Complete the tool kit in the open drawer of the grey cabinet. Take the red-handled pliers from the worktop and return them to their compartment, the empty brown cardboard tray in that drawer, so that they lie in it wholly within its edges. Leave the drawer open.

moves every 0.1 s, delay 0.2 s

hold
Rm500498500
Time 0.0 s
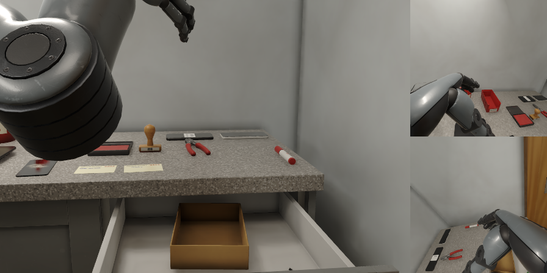C512 R477481433498556583598518490096t517487622i529606624m506607625r482607621e467506329 L345491472570566526519517403096t517513622i529394624m506393625r482393621e251515398

Rm500481499r501490501
Rm500456486r504458495
Ri500499500m500446464r505437468
Rm500460458r503450449
Rm500483470r501479455
hold
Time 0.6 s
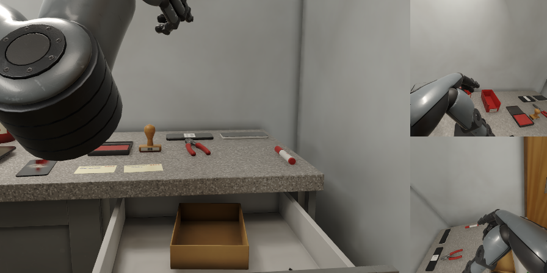C512 R477481433498556583598518490073t517487622i529605624m506548591r487543590e467506329 L345491472570566526519517403096t517513622i529394624m506393625r482393621e251515398

Rm500499494r500500493
Ri500499501m500500496
R502504505503498503500t500506502i499490502r500500499
R504510512508495507500t500511502
R508517523513491510500t500512501i499489500
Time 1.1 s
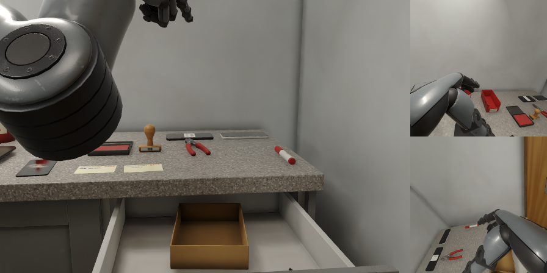C512 R477481434496554584598520492068t517488622i529602625m506544576r487540567e467508329 L344491472570566526519517403096t517513622i529394624m506393625r482393621e251515398

R511524533516488513500t500505500i500497500
R513530541516488513500t500503500i500497500
R513533546514488510500t500504500i500496500
R511534549509490506500t500516501i499484500m500500497r500500498
R510535549504492502500t500502500i500499500m500500499r500500499
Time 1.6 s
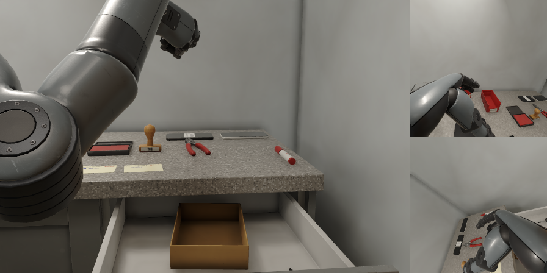C512 R482494453469528591591538519051t517500624i528591625m506544575r487540567e458523334 L345491472570566526519517403096t517513622i529394624m506393625r482393621e251515398

R509534549499494498500i501505500e510507534
R508534548495496495500m500500501r500500501
R507534547491498492500m500500501
R507535546487499490500
R506535545484500489500e518486544
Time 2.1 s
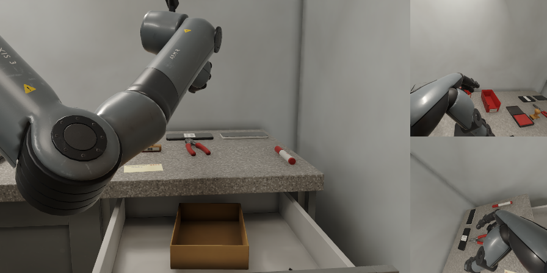C512 R487513480461533586589535528048t517503624i528590625m506544574r487540567e464525352 L345491472570566526519517403096t517513622i529394624m506393625r482393621e251515398

R506536545482500487500e515485549
R505537545480500485500e512482553
R505538543479501485500e507481556
R505536539479502486500e500483557
R504533536480502486500e497480556
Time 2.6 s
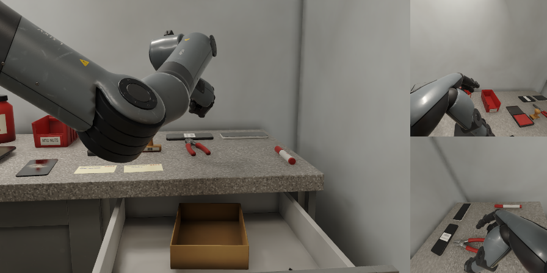C512 R491537506473571565596520517049t517502624i528591625m506544575r487540567e472517379 L345491472570566526519517403096t517513622i529394624m506393625r482393621e251514398

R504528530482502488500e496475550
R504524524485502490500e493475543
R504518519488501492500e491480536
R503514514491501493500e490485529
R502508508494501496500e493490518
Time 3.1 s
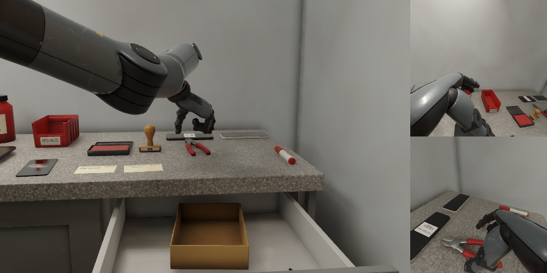C512 R493551519488589543599508512049t517502624i528591625m506544575r487540567e469506405 L345491472570566526519517403096t517513622i529394624m506393625r482393621e251515398

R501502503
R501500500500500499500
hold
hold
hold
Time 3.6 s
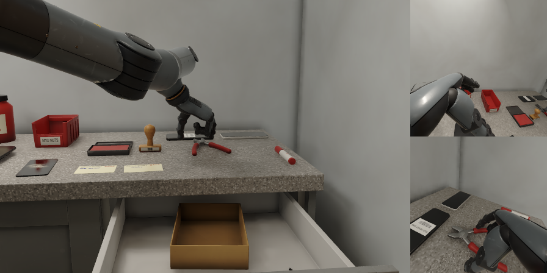C512 R494553521492592539599504511049t517502624i528591625m506544575r487540567e467503410 L345491472570566526519517403096t517513622i529394624m506393625r482393621e251515399

hold
R501498500t500497500i500502500
R505490500500501500500t500492500i501508500
R511483500500503500500t500488499i501510500e505484503
R521482500500505500500i501508499e505478506
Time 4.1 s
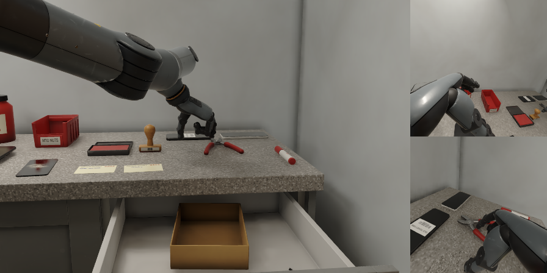C512 R495552521492592539599504510054t517499624i528594626m506544575r487540567e467503410 L345491472570566526519517403096t517513622i529394624m506393625r482393621e251515399

R530486500500507500500t500496499e501482509
R531499500500507500500e496490511
R527513500500506500500e493494512
R518518500500504500500
R510516500500502500500
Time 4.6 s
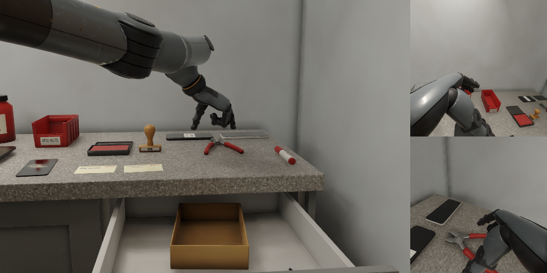C512 R510550521496592539600505498067t517490623i529602625m506544575r487540567e467495415 L345491472570566526519517403096t517513622i529394624m506393625r482393621e251514398

R504509500
hold
hold
R500500499
R500502499500501500500t500497499i500503499
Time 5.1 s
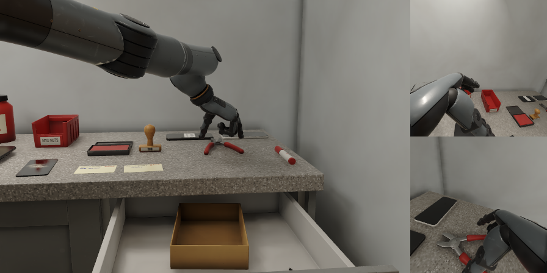C512 R511554521497592539600505497067t517490623i529602625m506544575r487540567e465495417 L345491472570566526519517403096t517513622i529394624m506393625r482393621e251515398

R499504499
R498505500
R498506499500500499500
R499505499
R499505499500501500500t500502501i500498501
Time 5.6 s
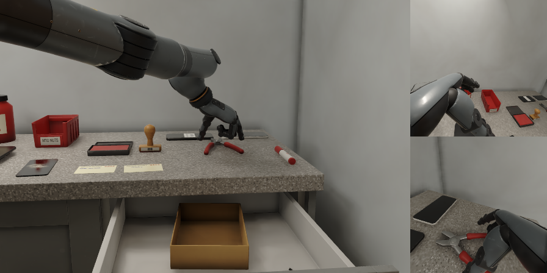C512 R511556521497592539600504496071t517487622i529605624m506544575r487540567e465496417 L345491472570566526519517403096t517513622i529394624m506393625r482393621e251515398

R499505499
R500506500
R500506500
R499505500
R500505500
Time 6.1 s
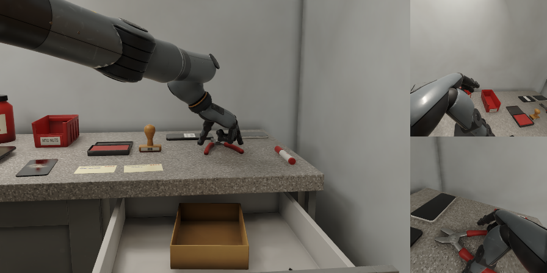C512 R511559520498592539600504495068t517489623i529603625m506544575r487540567e464497417 L345491472570566526519517403096t517513622i529394624m506393625r482393621e251515398

R500505500
R500505500
R500506500
R500506499e499500501
R500500500e500500499
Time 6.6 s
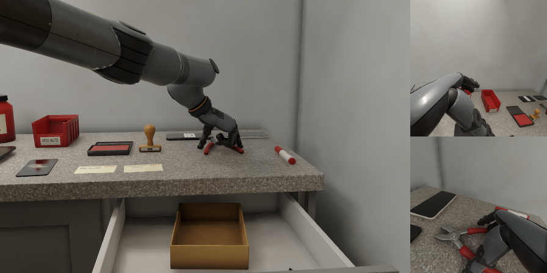C512 R511561520498592540600504495068t517489623i529603624m506544575r487540567e463498418 L344491472570566526519517403096t517513622i529394624m506393625r482393621e251515398

hold
hold
R500500499500500500500
hold
hold
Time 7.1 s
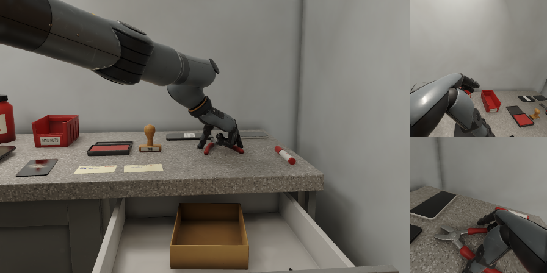C512 R511561520498592539600504495068t517489623i529603624m506544575r487540567e463498418 L345491472570566526519517403096t517513622i529394624m506393625r482393621e251515398

Rt500503501i500497501
Rt500509501i499491501
Rt500512501i499489500
Rt500512500i499488500
Rt500511500i499489500
Rt500512500i499487500
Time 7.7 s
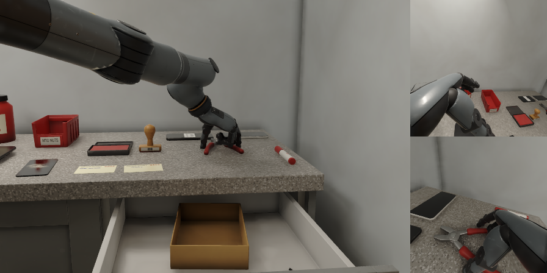C512 R511560520498592540600504496053t517499624i528593625m506544575r487540567e463498417 L344491472570566526519517403096t517513622i529394624m506393625r482393621e251514398

Rt499509501i499492501
Rt500522499i498480499m500500497r500500497
Rt501535496i497469495
Rt502536494i498469493m500500497r500500497
Rt502539488i497468488m500500497r500500497
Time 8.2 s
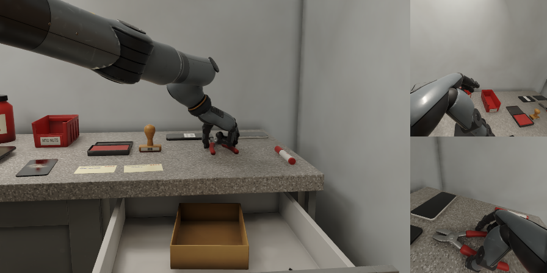C512 R510560520497592540600505496029t518514624i526574625m506544573r487540564e463498417 L344491472571566526519517403096t517513622i529394624m506393625r482393621e251515398

Rt503539488m500500497r500500497
R502505499i497467488m500500497r500500497
R502505499t504538488m500500497r500500497
Rm500500497
Rm500500497r500501498
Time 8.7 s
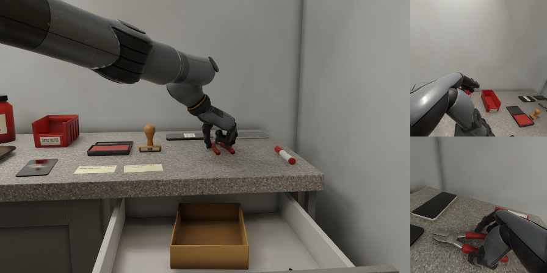C512 R510560521497592540600505496026t516517624i526574625m506544568r487540560e463498418 L344491472571566526519517403096t517513622i529394624m506393625r482393621e251515398

hold
R502503498m500501497r500501498
R502495492
R502486485
R501475478t507537488i497466487r500501499
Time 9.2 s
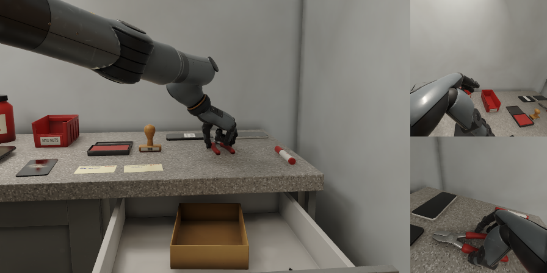C512 R511559518498592539600504495026t513518623i526574625m506545563r487541557e465498416 L345491473570566526519517403096t517513622i529394624m506393625r482393621e251515398

R499469470
R498472460500502500500
R497480453500503500500
R497489450499503501500
R497495449499503501500t510537488
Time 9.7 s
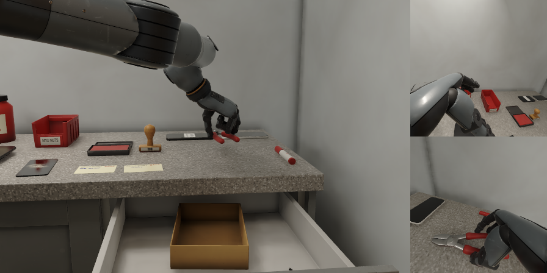C512 R510547501500592540600503493026t513518623i526575625m506545563r486542556e479488395 L345491472571566526519517403096t517513622i529394624m506393625r482393621e251515398

R499497448499504501500e510457465
R499497449499504500500e503448472
R498497456500503500500
R496498465
R495499467499501501500e471430519
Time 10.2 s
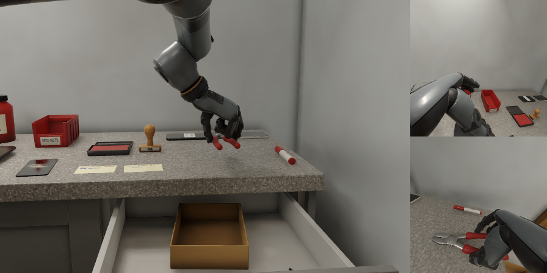C512 R509546472502592540599504486026t514517624i526575625m506545563r486542556e482462379 L345491472570566526519517403096t517513622i529394624m506393625r482393621e251515398

R495499460498503501500
R499496452499504500500
R500497446499504500500
R499497446499504500500e482474491
R498499447499504500500e490483482
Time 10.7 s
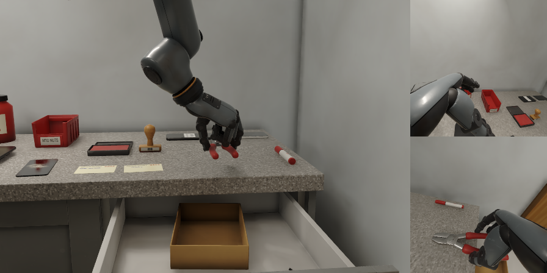C512 R507546451503592538598504482026t515517624i526575625m506545563r486542556e466432386 L344491473570566526519517403096t517513622i529394624m506393625r482393621e251514398

R497500450499504500500t509537488e492486480
R497500455499504500500e493489483
R498499462
R498500470499502500500
R499500478
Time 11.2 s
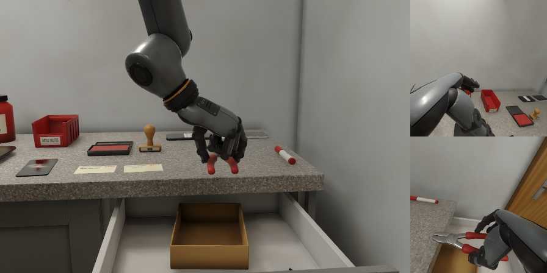C512 R505546425506593537597504475026t516517624i526575625m506545563r486542556e461424377 L345491472570566526519517403096t517513622i529394624m506393625r482393621e251514398

R499500488
hold
R500499500
hold
R500501500
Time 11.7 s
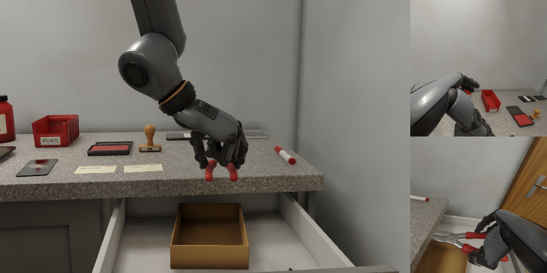C512 R505546419506593537596504474026t516517624i526575625m506545563r486542556e459423376 L345491472570566526519517403096t517513622i529394624m506393625r482393621e251514398

R498512500
R496524500499501500500
R494532501
R494536501499500500500
R494537502
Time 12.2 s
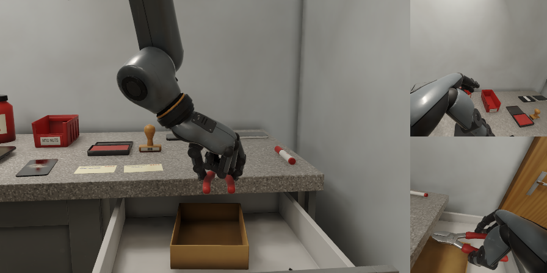C512 R503556419506593536596504473026t517517624i526575625m506545563r486542556e467430377 L345491472570566526519517403096t517513622i529394624m506393625r482393621e251514398

R493537503499500500500
R493535509
R495531517
R497523527
R498515534
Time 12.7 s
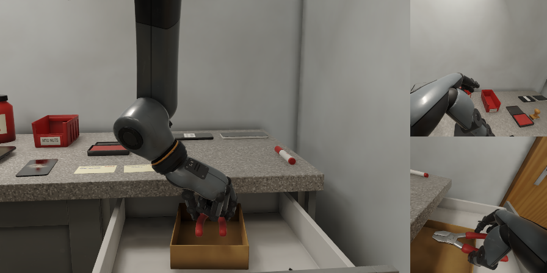C512 R500576424506594534596503473026t517517624i526575625m506545563r486542556e479451378 L345491472570566526519517403096t517513622i529394624m506393625r482393621e251514398

R499511536500500500500
R500511534
R500515526501500500500
R499520518503500500500
R500521508504500500500
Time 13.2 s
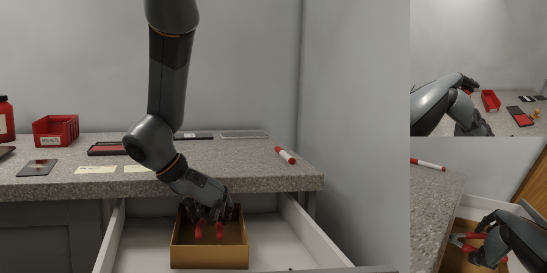C512 R501584441506594534596503473027t517517624i526575625m506545563r486542556e483468381 L345491472570566526519517403096t517513622i529394624m506393625r482393621e251514398

R500519501504500500500
R499515498
R499511499502500499500
R500505499
hold
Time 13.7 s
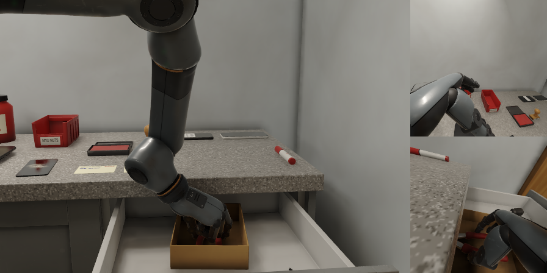C512 R501594444507592539596505473027t517517624i526575625m506545563r486542556e484479381 L345491472570566526519517403096t517513622i529394624m506393625r482393621e251514398

hold
hold
R500501500
R500503500
R500499500
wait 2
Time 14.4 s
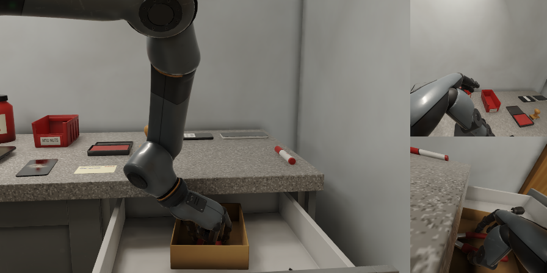C512 R501594444507591540596504473027t517517624i526575625m506545563r486542556e484479381 L344491472570566526519517403096t517513622i529394624m506393625r482393621e251514398

hold
hold
hold
R500500500t506533490i498470490
Rt503514498i499487498
Rt500499500i500501500
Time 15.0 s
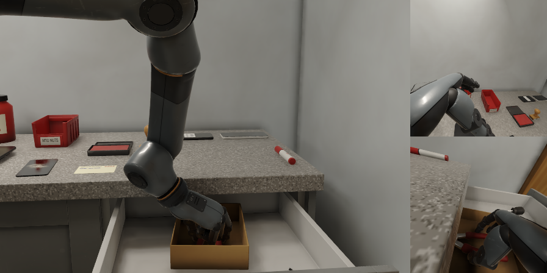C512 R501594444507592540596504473027t517517624i526575625m506545563r486542556e484479381 L345491472570566526519517403096t517513622i529394624m506393625r482393621e251514398

Rt500499500
Rt500499500i500501500
Rt500499500i500501500
Rt500496500i500503500m500500501r500500501
Rt500492500i501507500m500499505r500499505
Rt500495500i500505500m500500506
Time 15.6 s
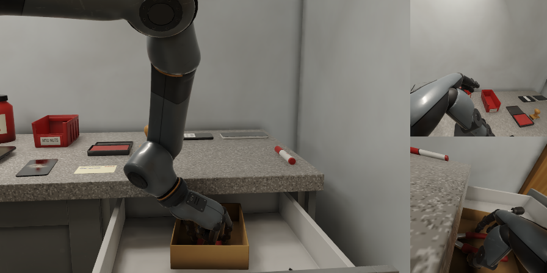C512 R501594444507592540596504473032t517513624i526578625m506545563r486542556e484479381 L345491472570566526519517403096t517513622i529394624m506393625r482393621e251514398

Rt500499500i500501500m500500506r500499505
Rt500502500m500500506r500499505
R500492500m500499505r500499505
R499482499
R499473498m500500502r500500502
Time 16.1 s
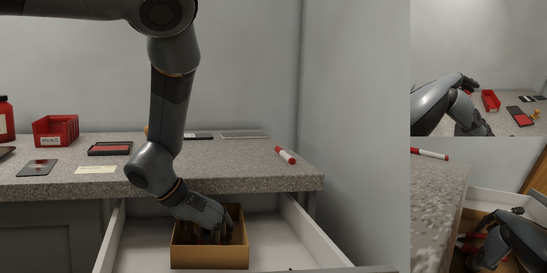C512 R501593444507592540596504473037t517510624i527582625m506544573r487540565e484478381 L345491472570566526519517403096t517513622i529394624m506393625r482393621e251514398

R499466496m500500501
R499460493
R498457490t500497500i500503500
R498455488t500492500i501508500
R498455486
